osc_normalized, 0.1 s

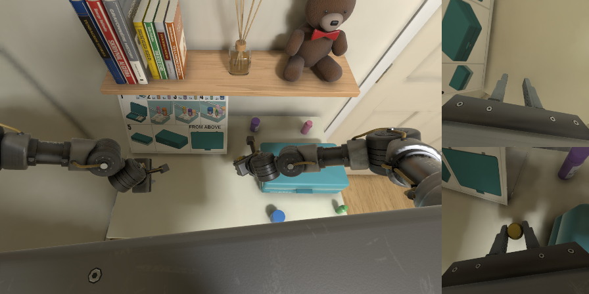R 475 -122 862, 53 23 -82, 40 -92 0, 30. L 436 221 886, 37 -4 -93, -93 7 -37, 32. Base. Head -6 60. Camera 116 -7 1618, 49 -5 -87, -10 -99 0

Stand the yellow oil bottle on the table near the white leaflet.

[0.001, 0.000, -0.014, 0.000, 0.000, 0.000, 0.56, 0.000, 0.000, 0.000, 0.000, 0.000, 0.000, 0.41, 0.000, 0.000, 0.000, 0.000, 0.000]
